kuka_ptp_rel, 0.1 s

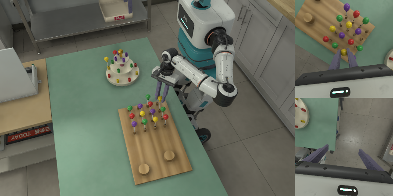R joints 111 79 -87 107 -78 112 -150, 370 -420 232, 0 0 -100, 0 -100 0, 128. L joints 89 68 -83 132 80 -98 103, 383 305 125, 20 16 -97, 66 -75 1, 25. Torso joints 322. Base. Camera 676 1048 1148, -18 -59 -79, -96 29 0

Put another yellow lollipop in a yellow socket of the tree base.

L: PTP_REL {A1 2.11, A2 -0.67, A3 2.04, A4 -0.86, A5 3.05, A6 -2.56, A7 -0.33}
L: GRIP(18.9)
